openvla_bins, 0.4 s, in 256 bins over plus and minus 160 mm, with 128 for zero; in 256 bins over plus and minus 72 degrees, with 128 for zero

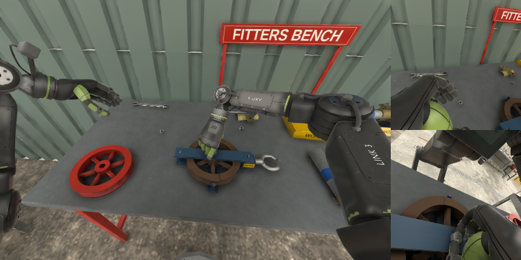R 67 93 556, -1 75 66, -46 58 -67, 5, tips 18 33 106, 18 61 107, 7 43 68, -10 40 61, -21 40 55. L -272 -78 465, 67 58 46, -7 67 -74, 58, tips 15 -10 124, 21 -83 125, 4 -83 125, -12 -84 122, -27 -86 109. Base. Head -7 42. Camera 496, 0 -74 -67

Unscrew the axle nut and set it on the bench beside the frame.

128 129 126 128 67 74 0 128 128 128 128 128 128 128 128 125 128 128 126 128 129 126 128 128 128 128 128 128 153 128 128 128 128 128 128 128 128 128 128 128 128 128 128 128 128 128 128 128 128
